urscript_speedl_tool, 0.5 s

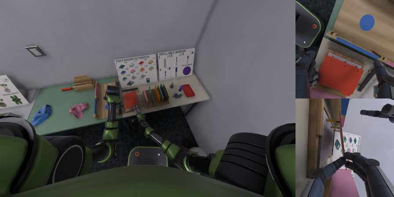R -109 818 417, -41 -6 91, -18 -97 -15, 0, tips 0 -5 144, 12 6 146, -12 6 146. L -265 747 438, 0 100 0, -55 0 83, 126, tips 0 75 145, 12 -74 147, -12 -74 147. Base. Head 2 58. Camera 1648, 0 85 52, 100 0 0

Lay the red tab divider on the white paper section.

speedl(in_tool([0.003, -0.009, 0.002, 0.11, 0.03, 0.03]), a=5) # right
rq_move(255) # right
set_thumb([0.000, 0.000, 0.000]) # right
set_index([0.000, 0.000, 0.000]) # right
set_middle([0.000, 0.000, 0.000]) # right
speedl(in_tool([0.000, 0.000, 0.000, 0.00, 0.00, 0.00]), a=5) # left
rq_move(0) # left
set_thumb([0.000, 0.000, 0.000]) # left
set_index([0.000, 0.000, 0.000]) # left
set_middle([0.000, 0.000, 0.000]) # left
set_base([0.000, 0.000, 0.000])
set_head([0.00, 0.00])
